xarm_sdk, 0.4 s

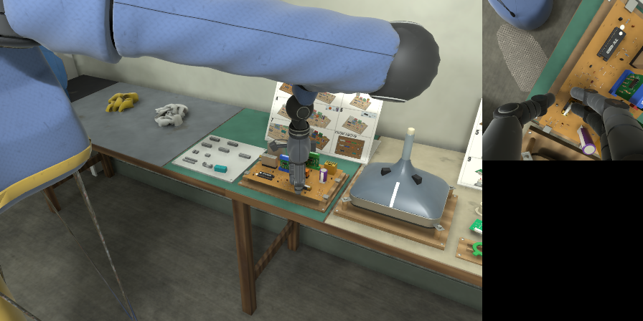R 703 -277 822, 2 2 -100, 79 61 3, 27, tips 0 -25 177, 15 23 178, -15 26 177. Base. Camera -99 -829 1520, 60 60 -53, 67 -74 -6
arm.set_servo_cartesian([703.1, -277.3, 821.9, 178.4, 0.0, 127.9])
arm.set_gripper_position(151)
arm.move_thumb(0.0, -24.7, 176.5)
arm.move_index(15.2, 23.4, 177.8)
arm.move_middle(-15.2, 26.4, 176.8)
base.move(0.0, 0.0, 0.0)

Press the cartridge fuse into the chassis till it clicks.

arm.set_servo_cartesian([699.8, -282.5, 817.3, 179.8, -0.2, 127.5])
arm.set_gripper_position(67)
arm.move_thumb(0.0, -24.6, 176.5)
arm.move_index(15.2, 22.7, 177.6)
arm.move_middle(-15.2, 15.4, 176.8)
